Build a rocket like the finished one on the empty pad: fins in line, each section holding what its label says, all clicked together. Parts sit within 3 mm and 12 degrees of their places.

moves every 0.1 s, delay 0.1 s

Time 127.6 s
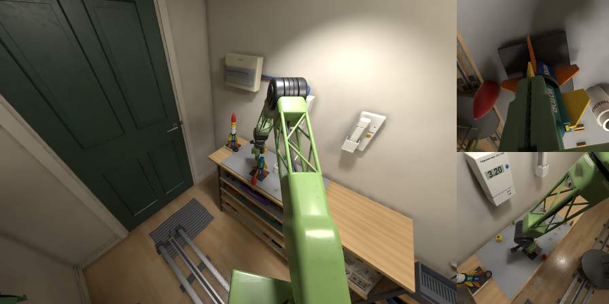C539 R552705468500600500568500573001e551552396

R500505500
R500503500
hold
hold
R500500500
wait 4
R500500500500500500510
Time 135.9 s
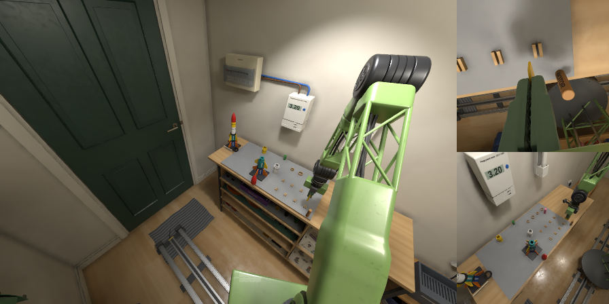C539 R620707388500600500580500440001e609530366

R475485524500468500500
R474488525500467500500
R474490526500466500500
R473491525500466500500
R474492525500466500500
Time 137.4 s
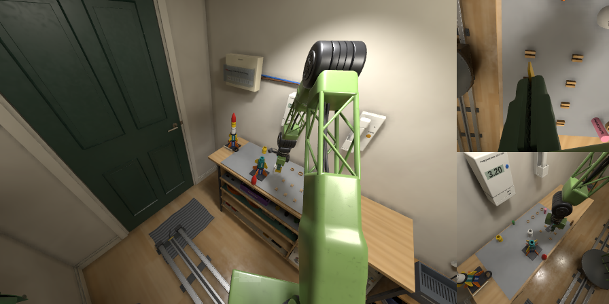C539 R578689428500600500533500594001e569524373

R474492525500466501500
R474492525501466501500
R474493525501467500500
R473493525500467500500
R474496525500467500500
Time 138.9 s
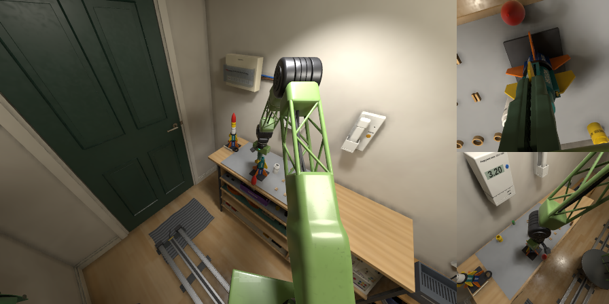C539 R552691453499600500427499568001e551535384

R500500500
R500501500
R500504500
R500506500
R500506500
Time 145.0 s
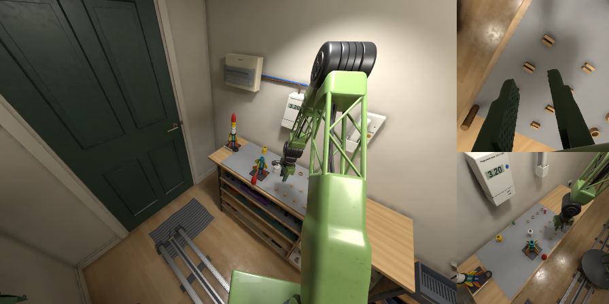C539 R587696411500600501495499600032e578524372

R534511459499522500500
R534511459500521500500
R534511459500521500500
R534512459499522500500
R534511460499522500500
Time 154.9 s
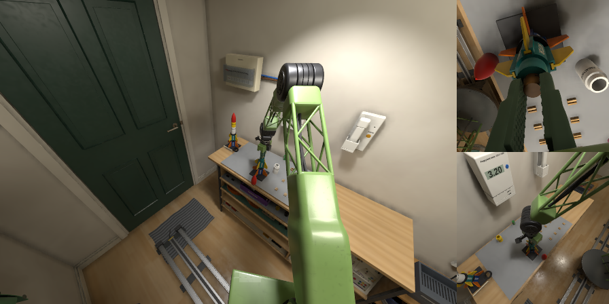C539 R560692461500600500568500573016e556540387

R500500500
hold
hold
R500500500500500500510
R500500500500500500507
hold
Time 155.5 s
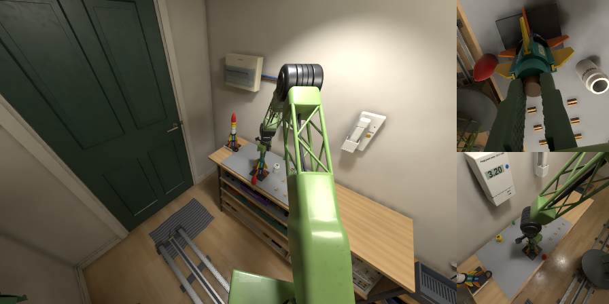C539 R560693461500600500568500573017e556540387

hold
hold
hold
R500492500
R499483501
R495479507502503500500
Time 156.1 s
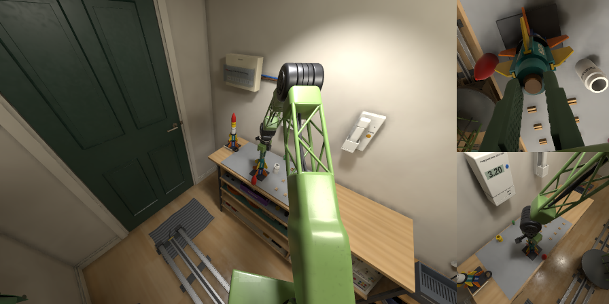C539 R560690461500600500568500573023e556539387

R489484516503508500540
R481494527505513499500
R475503536507516499500
R472511540508518500500
R472516541508519501500
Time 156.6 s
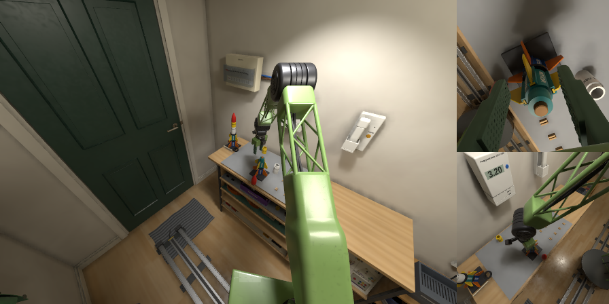C539 R551686474502600508582494557059e550539387

R471518541509519501500
R471518541509519501500
R471518541509519502500
R471518542510519503500
R471518541510519503500
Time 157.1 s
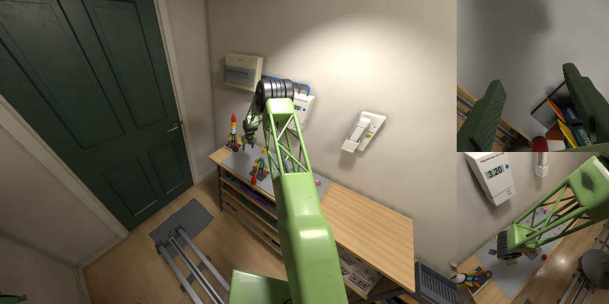C539 R536695496505597522597490523063e539554396

R471519541510518503500
R471520541510518504500
R472521540510518505500
R475522536509516505500
R479523530508512504500
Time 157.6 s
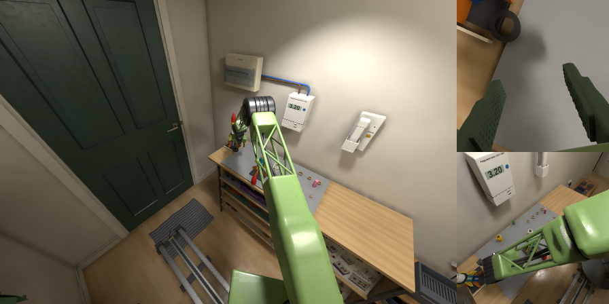C539 R521706518508593536599496488063e528573405

R487522520506508502500
R494519510503504501500
R498511503
hold
R500500500501500500500
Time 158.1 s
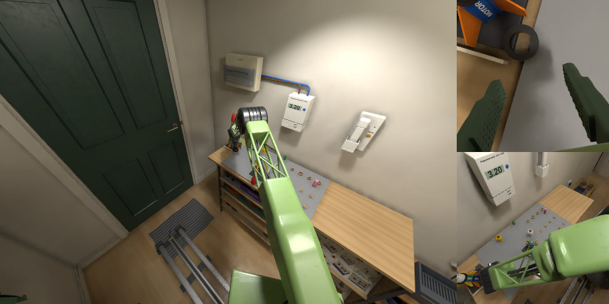C539 R516715525509591541598500478063e523586409

hold
hold
R500504506500502500500
R500509512500505500500
R500516519500508500500
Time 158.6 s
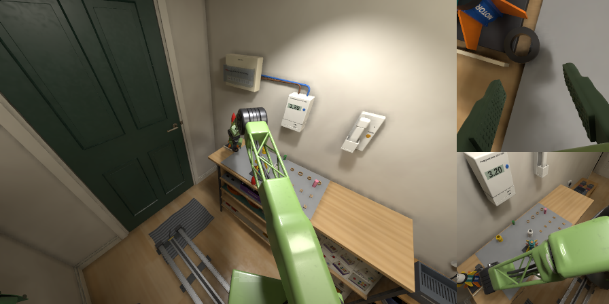C539 R516716527510591541597500476063e523587410

R501517522500509500500
R501520523500509500500
R501521522500509500500
R500520517501507500500
R500518511501504500500
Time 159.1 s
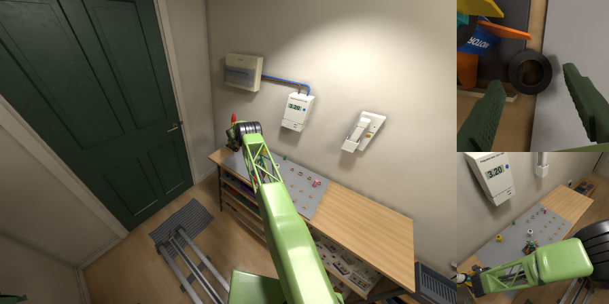C539 R516726538517591538592500460063e522608415

R501514505
R501512502
R500507500
hold
hold
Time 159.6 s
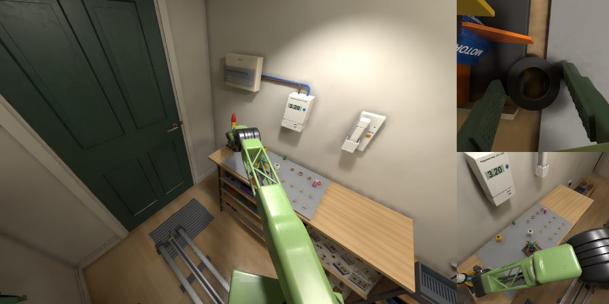C539 R516732540517591538591500458063e521618416

R500500500
R500501500500500500460
R500501500500500500460
R500500500500500500460
R500500500500500500460
R500500500500500500490
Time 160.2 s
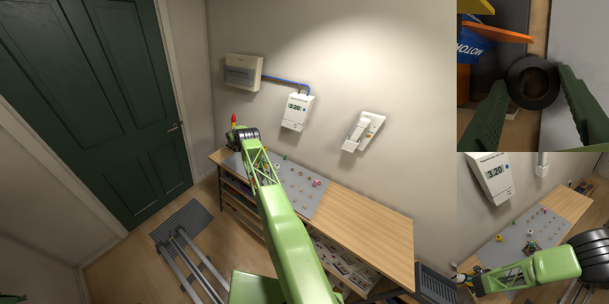C539 R516732540517591538591500458054e521618416

R500500500500500500490
R500500500500500500490
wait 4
R500493500
R501486499
R502478494
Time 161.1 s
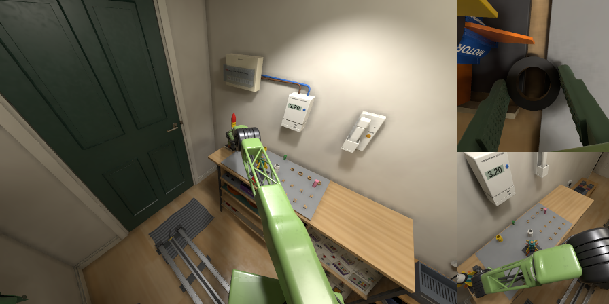C539 R516730540517591539591500458053e521617416

R504474487
R507467477
R511464468
R514463462499503500500
R517463459498507501500
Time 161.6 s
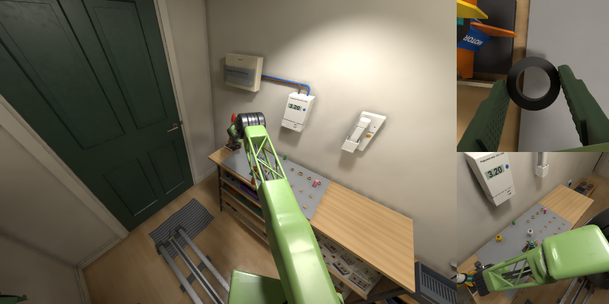C539 R520715529518590539591501458053e523594412

R520464458497511501500
R523465459497515502500
R524468461497518502500
R525469462497519501500
R526470462497520501500
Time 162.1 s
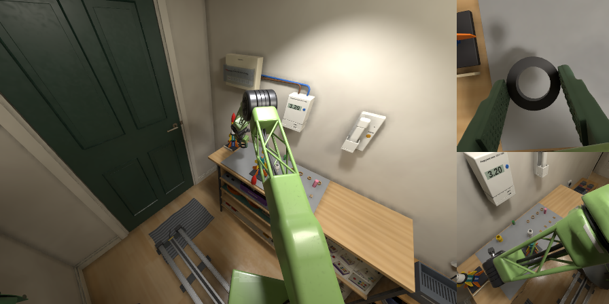C539 R530698509522592532580502439053e527565401

R526470462497521501500
R526474461498522500500
R526479460498522499500
R528485458499523499500
R529491458499524498500
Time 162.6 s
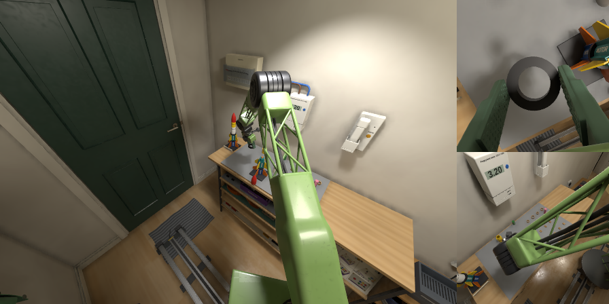C539 R545682486532593518548500412053e533546391

R529496457500523497500
R528501458500523497500
R525504464500520497500
R519509472500516497500
R511514483500510498500
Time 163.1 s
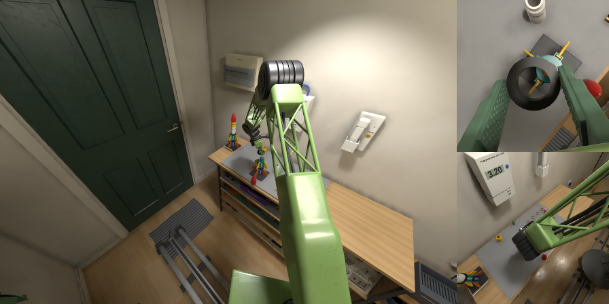C539 R559682464540591504510500401053e538537385

R505515493500504499500
R502511498
hold
R500500500
hold
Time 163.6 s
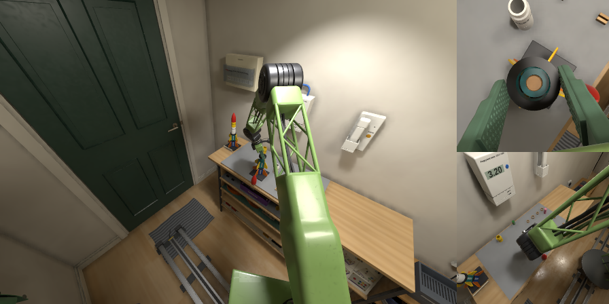C539 R561687461542591502504500400053e539540387

hold
hold
R500500500
R500503500
R500505500
R500506500
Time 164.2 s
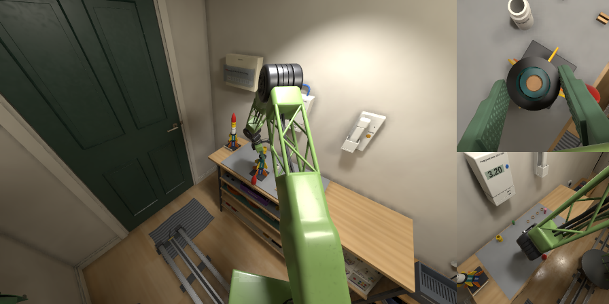C539 R561688461542591502504500400053e539540387

R500506500
R500506500
R500506500
R500508500
R500510500
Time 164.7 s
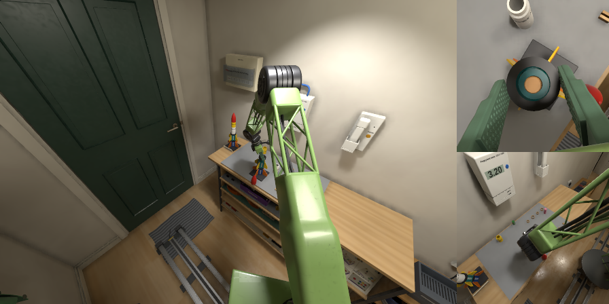C539 R561690461542591502504501400053e539541389

R500508501
R500505500
R500505500
R500506500
R500505500
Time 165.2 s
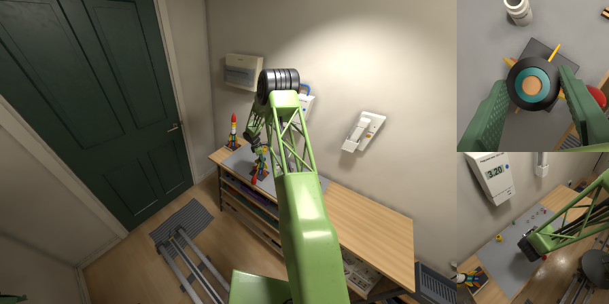C539 R561694461542591502504500400053e539544390

R500505500
hold
R500502500
hold
hold
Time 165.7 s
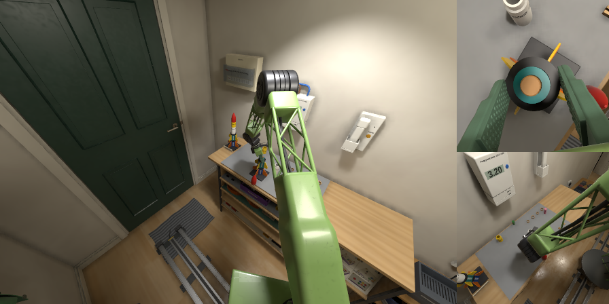C539 R561695461542591502504500400053e539545391

R500501500500500500513
hold
hold
hold
hold
hold
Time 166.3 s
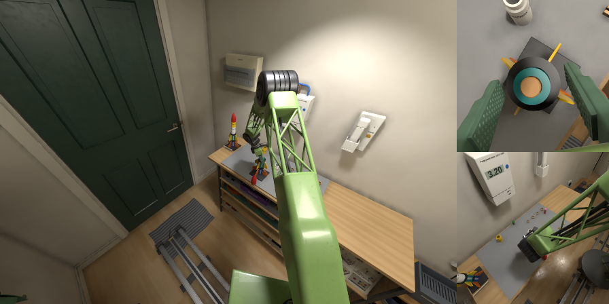C539 R561695461542591502504500400066e539545391

R500492500
R501482500
R502473500500501501500
R504473501501502502490
R511484502502506505500
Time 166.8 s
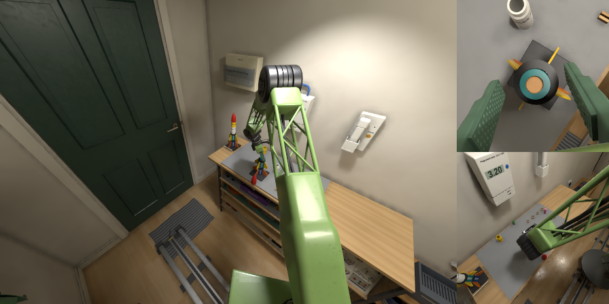C539 R562687461541591502503500400066e540541388

R519499503503510508500
R527515506504513512500
R532526507504516514500
R534531507504517515500
R533532507503517515500
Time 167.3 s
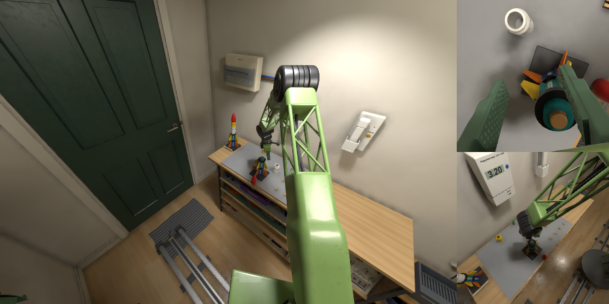C539 R575692464524597500480505402056e553541388

R531530505502516514500
R528527505502514513500
R521521504501511510500
R513514503500507506500
R505507502500504503500
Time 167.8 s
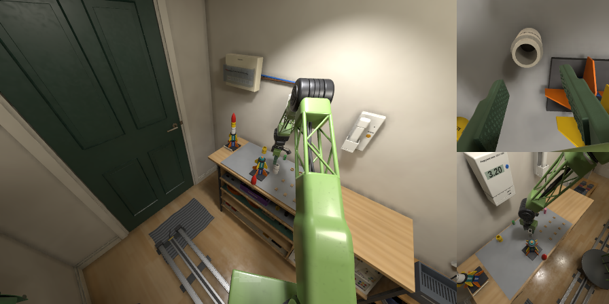C539 R589706466502600500455501411056e574553394

R502502500
hold
hold
R504507498
R508514496
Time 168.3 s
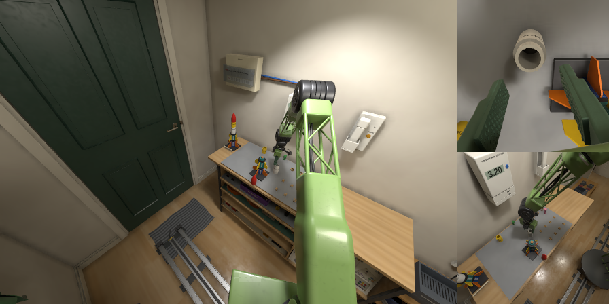C539 R590707466500600500453500412056e576554394

R509520495
R506522497
R503523498
R501524500
R500523500
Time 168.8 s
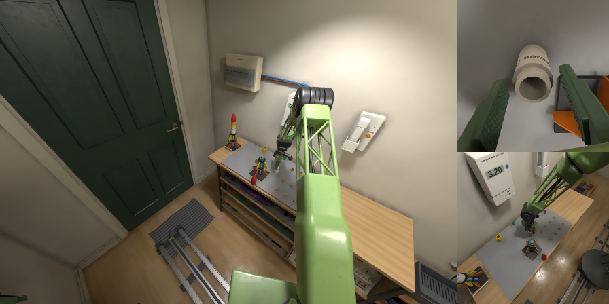C539 R593719464500600500453500412056e579561397

R500519500
R500511500
R500504500
hold
hold
R500500500500500500460
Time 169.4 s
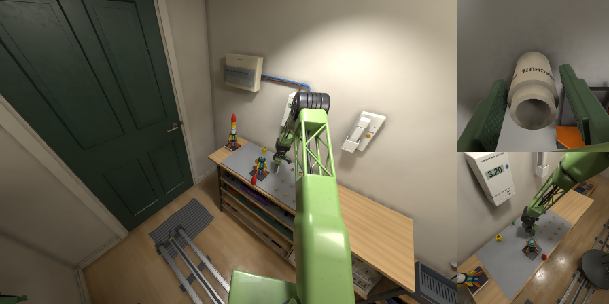C539 R593725465500600500453500412056e580567400

R500500500500500500460
R500500500500500500460
R500500500500500500460
R500500500500500500490
R500500500500500500490
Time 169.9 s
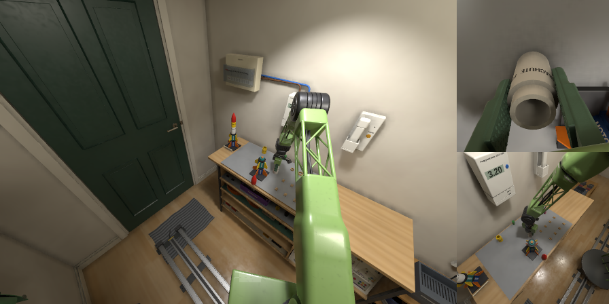C539 R593725464500600500453500412040e580567400

R500500500500500500490
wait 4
R500492500
R500483500
R500472500
R500463500
